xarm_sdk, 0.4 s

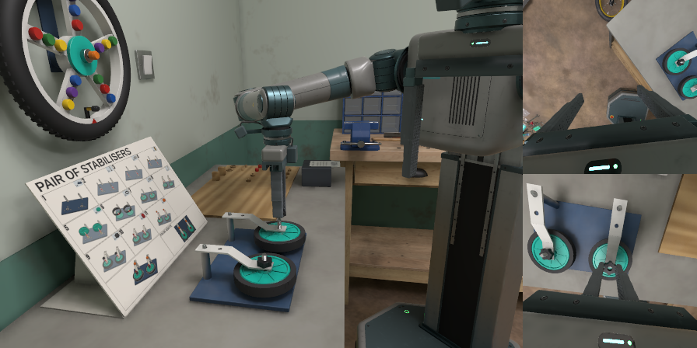R 548 -140 107, 0 0 -100, -70 -72 0, 28. L 562 301 304, 0 0 -100, 26 -97 0, 128. Base. Camera 978 519 442, -48 -83 -29, -86 51 -4
right.set_servo_cartesian([548.4, -139.9, 107.0, 180.0, 0.0, -44.1])
right.set_gripper_position(189)
left.set_servo_cartesian([562.3, 300.6, 304.0, -179.9, -0.1, 14.9])
left.set_gripper_position(850)
base.move(0.0, 0.0, 0.0)

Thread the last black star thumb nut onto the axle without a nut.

right.set_servo_cartesian([547.9, -141.7, 107.0, 180.0, 0.0, -44.1])
right.set_gripper_position(0)
left.set_servo_cartesian([562.4, 300.4, 303.9, -179.8, -0.1, 14.9])
